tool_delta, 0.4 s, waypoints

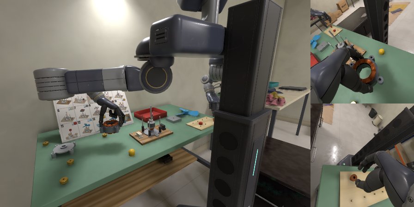R 393 319 926, 0 100 -3, 12 -3 -99, 26, tips 15 26 124, 24 67 126, 6 68 126, -10 41 66, -22 39 59. L -221 278 667, 3 95 -30, -99 0 -12, 77, tips 14 0 125, 24 -92 126, 6 -92 125, -9 -40 59, -21 -40 53. Base. Camera 388, 0 26 97, 100 2 0

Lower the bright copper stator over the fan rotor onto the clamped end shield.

R500499501500500500501t500500500i500501500m500500500r500500500l500500499 L489424440508500476485t503472499i499513501m500516498r499499498l500499498 B500500500
